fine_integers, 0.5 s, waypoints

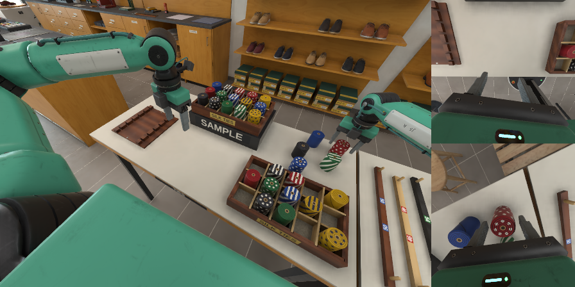R 764 -256 57, 0 0 -100, -32 -95 0, 70. L 430 319 235, 0 0 -100, -26 -97 0, 70. Base. Camera 127 35 563, 61 29 -74, 43 -90 0
76371,-25564,5735,30986,-5067,-28,7000,43012,31881,23456,-31127,4147,-69,6962,0,0,0

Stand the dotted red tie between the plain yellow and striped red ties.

76372,-25568,5601,31057,-5214,-93,4000,43018,31890,23453,-31132,4147,-72,6962,56,-61,9
